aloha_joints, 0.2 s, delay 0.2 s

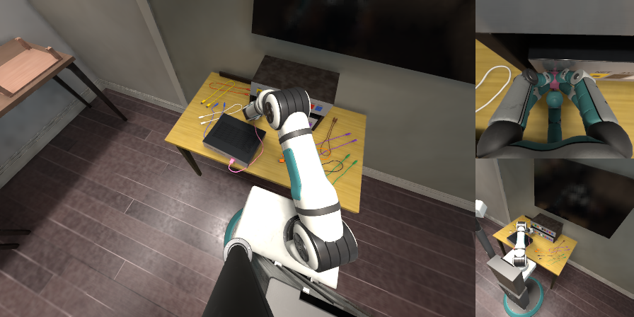R joints -37 64 81 78 -24 93, 723 369 818, 72 4 -70, -54 -60 -59, 19, tips 0 -16 147, 16 -5 147, 10 11 145, 12 -17 93, -14 -7 145. Torso joints 714. Base. Camera -1 212 1637, 39 15 -91, 37 -93 0
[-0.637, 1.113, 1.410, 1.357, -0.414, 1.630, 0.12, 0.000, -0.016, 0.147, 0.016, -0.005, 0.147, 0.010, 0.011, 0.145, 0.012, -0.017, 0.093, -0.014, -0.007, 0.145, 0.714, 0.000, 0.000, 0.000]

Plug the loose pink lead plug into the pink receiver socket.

[-0.638, 1.112, 1.412, 1.352, -0.415, 1.636, 0.16, 0.000, -0.022, 0.147, 0.022, -0.007, 0.147, 0.015, 0.017, 0.145, 0.012, -0.017, 0.094, -0.021, -0.009, 0.145, 0.714, 0.000, 0.000, 0.000]
